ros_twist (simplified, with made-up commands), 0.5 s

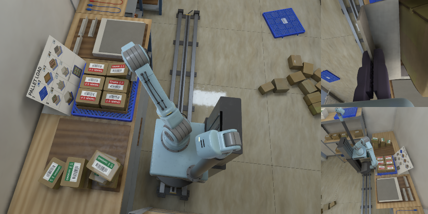R 345 -410 118, -10 -3 -99, 100 -1 -10, 2. Base. Camera 112 357 1391, 4 -39 -92, -99 -11 0

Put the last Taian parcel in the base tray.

twist: {linear: {x: 0.005, y: 0.000, z: -0.008}, angular: {x: 0.01, y: -0.07, z: 0.00}}
gripper: {position: 0.000}
cmd_vel: {linear: {x: 0.000, y: 0.000}, angular: {z: 0.000}}
